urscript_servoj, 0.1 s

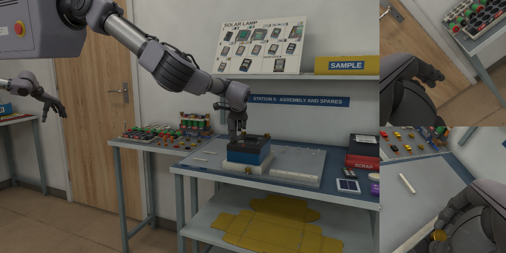R joints -11 56 91 74 -46 -30, 420 -531 128, 0 1 -100, 92 38 0, 15, tips 16 32 124, 22 62 125, 5 62 125, -12 43 56, -28 40 50. L joints -53 51 136 0 -46 51, 275 360 178, 0 0 -100, -100 0 0, 96, tips 15 12 123, 26 -105 124, 5 -106 125, -16 -106 122, -40 -102 103. Torso joints 569. Base. Camera -634 -919 451, 85 47 -23, 48 -88 -3
servoj([-0.2006, 0.9781, 1.5935, 1.2977, -0.7975, -0.5277]) # right
rq_move(215) # right
set_thumb([0.016, 0.032, 0.124]) # right
set_index([0.022, 0.062, 0.125]) # right
set_middle([0.005, 0.062, 0.125]) # right
set_ring([-0.012, 0.043, 0.056]) # right
set_little([-0.028, 0.040, 0.050]) # right
servoj([-0.9177, 0.8978, 2.3687, 0.0079, -0.8024, 0.8923]) # left
rq_move(0) # left
set_thumb([0.015, 0.012, 0.123]) # left
set_index([0.026, -0.105, 0.124]) # left
set_middle([0.005, -0.106, 0.125]) # left
set_ring([-0.016, -0.106, 0.122]) # left
set_little([-0.040, -0.102, 0.103]) # left
set_torso([0.569])
set_base([0.000, 0.000, 0.0000])

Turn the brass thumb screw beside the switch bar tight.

servoj([-0.2022, 0.9779, 1.5942, 1.2944, -0.7955, -0.5229]) # right
rq_move(208) # right
set_thumb([0.016, 0.030, 0.124]) # right
set_index([0.022, 0.065, 0.125]) # right
set_middle([0.005, 0.065, 0.125]) # right
set_little([-0.027, 0.040, 0.051]) # right
servoj([-0.9184, 0.8989, 2.3686, 0.0071, -0.8019, 0.8939]) # left
set_base([0.000, 0.000, 0.0001])
